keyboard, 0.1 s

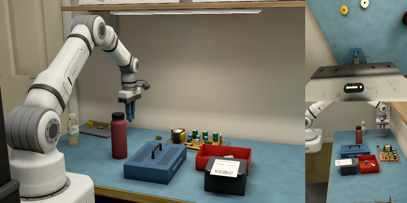R -103 452 1551, 0 100 1, -49 0 -87, 15. Base. Camera 546, 0 24 97, 100 2 0

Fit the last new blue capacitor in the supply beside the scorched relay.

> d25 s9 x14
